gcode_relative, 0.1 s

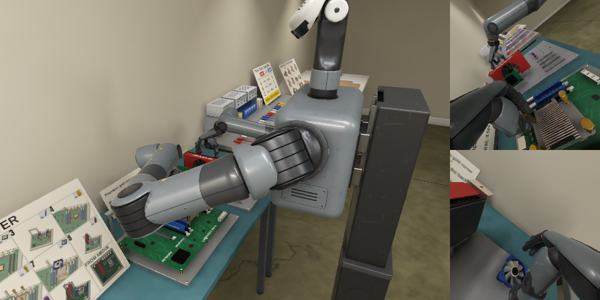R 584 -442 54, 0 1 -100, 100 -5 0, 76, tips 17 0 123, 28 93 125, 6 93 125, -13 41 67. L 514 -48 80, 0 2 -100, -5 100 2, 5, tips 17 -36 123, 24 -57 125, 6 -58 125, -13 -42 56. Base. Camera -33 741 702, 37 -83 -43, -91 -41 0

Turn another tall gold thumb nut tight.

T1 G91 G1 X0.0 Y0.0 Z0.0 A0.0 B0.0 C0.0 S75.8
T2 G91 G1 X0.0 Y0.0 Z0.0 A0.0 B0.1 C-10.8 S0.0
